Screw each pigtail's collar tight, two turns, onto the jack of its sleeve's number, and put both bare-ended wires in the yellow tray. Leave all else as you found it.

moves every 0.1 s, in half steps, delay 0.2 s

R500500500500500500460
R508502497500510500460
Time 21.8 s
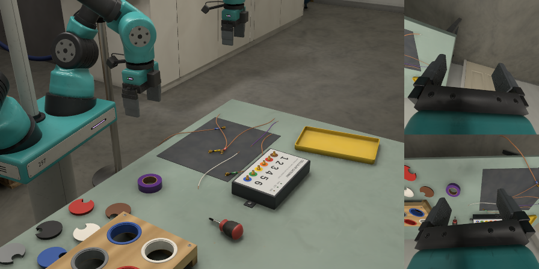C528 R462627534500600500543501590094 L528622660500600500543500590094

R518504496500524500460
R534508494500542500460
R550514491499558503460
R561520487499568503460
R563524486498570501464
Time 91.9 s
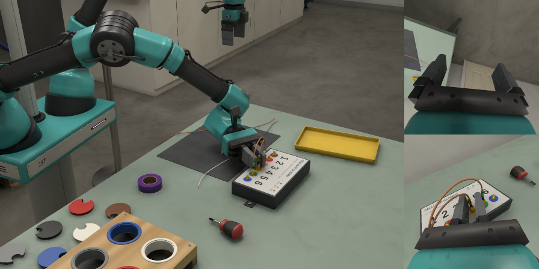C528 R536654507549512414413500451013 L529623660500600500543500590094

R502500506500430500500
R502500506501436502500
R501500504501440502500
R501500504500444500487
R499500504500458500500
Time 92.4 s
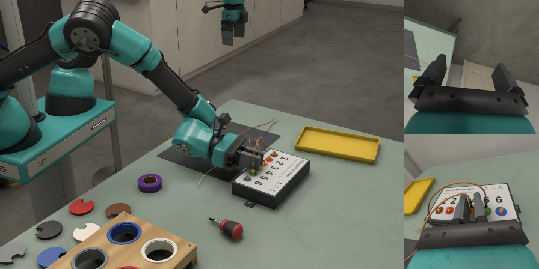C528 R537654508592512462461500408013 L528622660500600500543500590094

R499502504500478500500
R497500499498508501500
R497500497498536501500 L500500500
R496502495500552500500
R497502497500558500500
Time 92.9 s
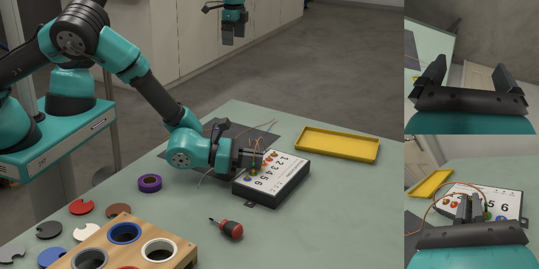C528 R537654509598512486486500401007 L529622660500600500543500590094

R496502495502564499500 L500500500
R494502496502568499500
R494502496502574499500
R492502496502578499510
R493502498501556502506
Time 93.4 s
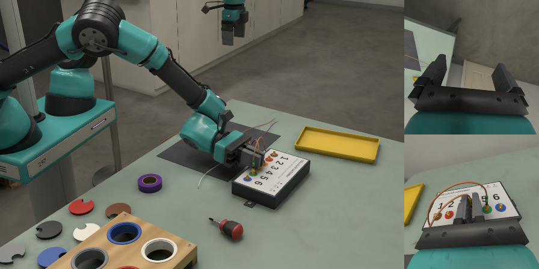C528 R537654508576511436435500424007 L529622660500600500543500590094

R497502503501524502500
R501498502499480498500
R504498501499440498500 L500500500
R505498502500424500500
R503500503500426500500
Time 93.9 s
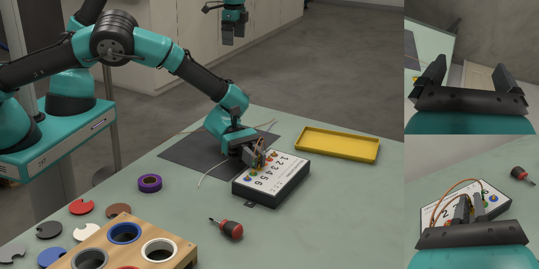C528 R536654508550512414413500450013 L529623660500600500543500590094

R501500504500432500500
R501500504500436500500
R502500506501440502500
R500500506501444502486
R498502505500458500500
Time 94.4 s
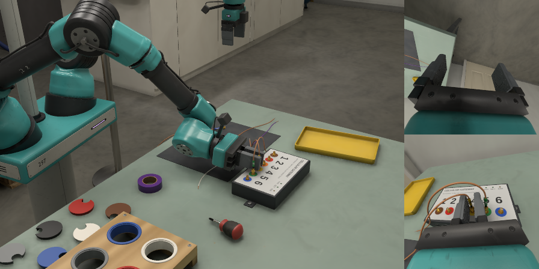C528 R537654508592511462462500408014 L528622660500600500543500590094

R497502503500478500500
R497502499501508502500
R497502497501536502500 L500500500
R496502495500552500500
R496502495500560500500
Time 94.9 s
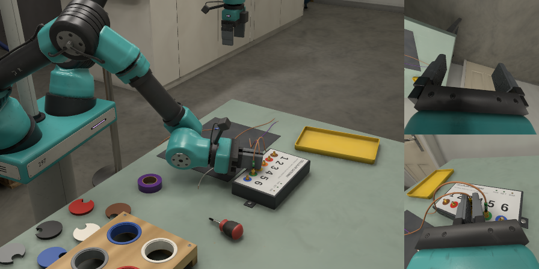C528 R537654509598512486486500401007 L528622660500600500543500590094

R496502495501562502500 L500498500
R494502496502566499500
R494502496502574499500
R492502496502578499510
R493504498502556499506
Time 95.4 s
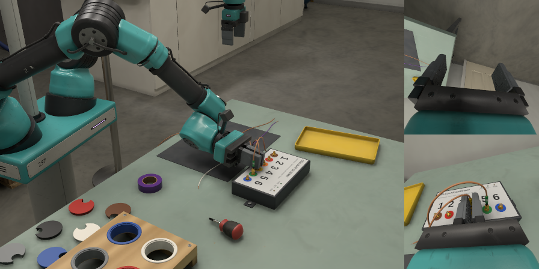C528 R537654508576511436435499424007 L529622660500600500543500590094

R496504499500524500500
R503498501500480500500
R504498501500440500500 L499500498
R503498503499424498500 L499500498
R501500504500426500500
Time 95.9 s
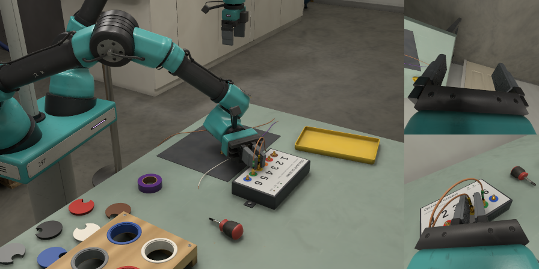C528 R536654507550512414413499450014 L529622660500600500543500590094

R502500506501430502500
R502500506501436502500
R499500504500438500500 L500500500
R499500504500440500500
R498502505501456502500
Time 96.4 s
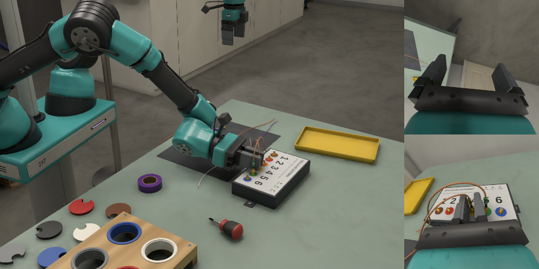C528 R537654508591512461461500408014 L528622660500600500543500590094

R497502503501478502500
hold
R500502500500498500500
L500500500
R500502500500498500487
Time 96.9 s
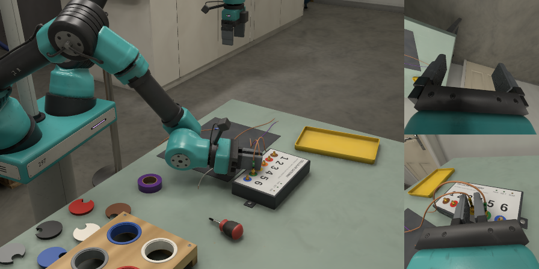C528 R537654509599512491491500400013 L528622660500600500543500590094

R500502500500512500500
R499502498500536500500
R500502494501552502500
R500502494501558502500
R498502494502562499500
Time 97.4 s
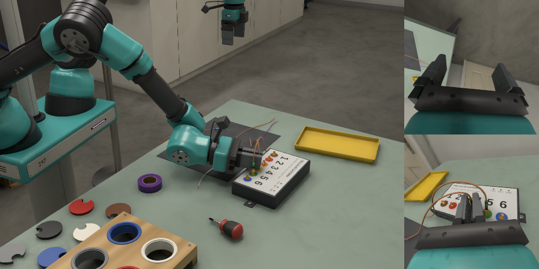C528 R537654509596512474474499403008 L528622660500600500543500590094

R498502494502566499500 L500500500
R495502493502572499500
R495502493500578500510
R494502496500562500505
R498502501502532499500
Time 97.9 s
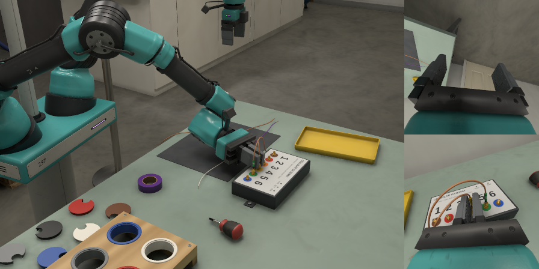C528 R536654508568512428427500432008 L528622660500600500543500590094

R503498503499490498500 L500500500
R504498499499448498500
R505498502500426500500
R501500504500424500500
R502500506500428500500
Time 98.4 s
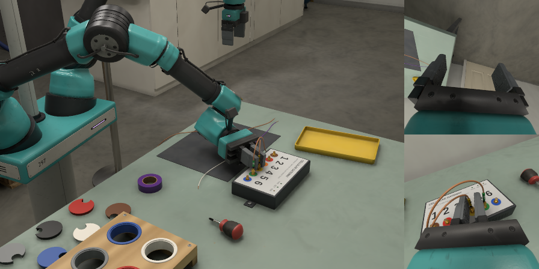C528 R536654507564512424424500435013 L529622660500600500543500590094

R502500506501436502500
R499500504500440500500 L500500500
R499500504500442500487
R498502505501454502500
R497502503501474502500
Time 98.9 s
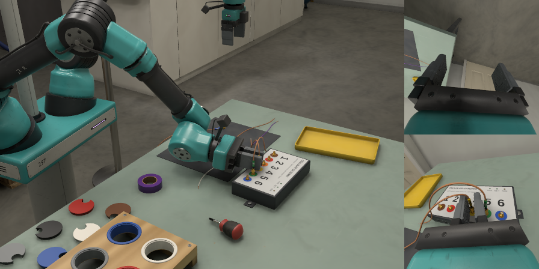C528 R537654509596512475474500403014 L529622660500600500543500590094

R497502499500502500500
R497502497498532501500 L500500500
R496502495498552501500
R498502494500558500500
R496502495502562499500 L500500500
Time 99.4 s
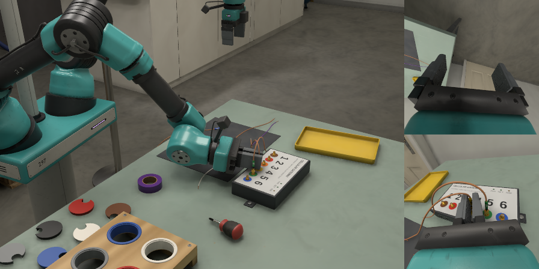C528 R537654509597512480479500402008 L528622660500600500543500590094

R496502495502564499500
R495502493502572499500
R494502494502578499510
R492504496500564500506
R496502499500532500500
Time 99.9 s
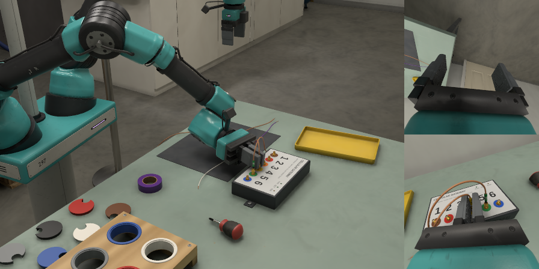C528 R536654508562512423422500437007 L529622660500600500543500590094

R501500502500490500500
R503500501500448500500 L499500498
R503498503500426500500 L499500498
R503498503500422500500
R501500504500428500500
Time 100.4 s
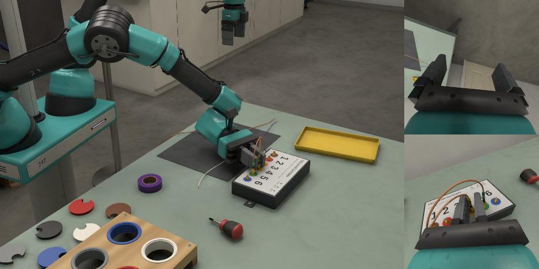C528 R536654507564511424423499436014 L529622659500600500543500590094

R502500506501434502500
R500500506501440502500 L500500500
R499500504500442500486
R499502504500454500500
R498502501501476502500
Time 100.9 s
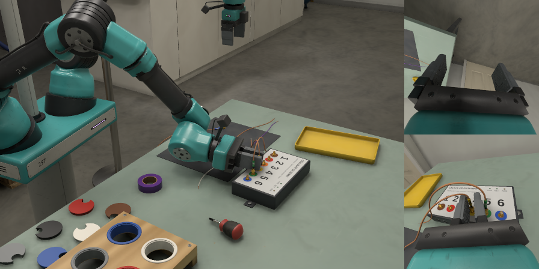C528 R537654509594512469469500405013 L528622660500600500543500590094

R497502499501502502500 L500500500
R497502497500528500500
R496502495498546501500
R496502495501552502500
R496502495503556501500
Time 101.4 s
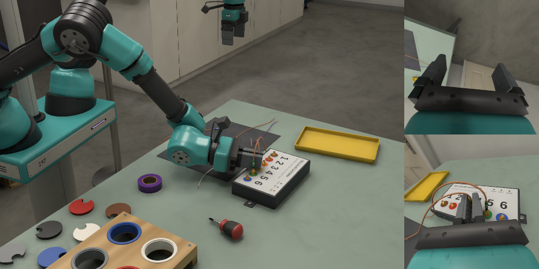C528 R537654509596511476476500403007 L528622660500600500543500590094

R494502496502558499500
R495502498502544499500
hold
R496502499501504502500
hold
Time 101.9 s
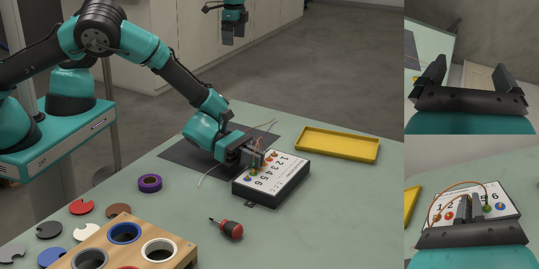C528 R537654508576512436435500424007 L528622660500600500543500590094

R495502498 L500500500
hold
R495502498500506500500
R495504498500514500500
R496504499501520502500
R496504499501520502500
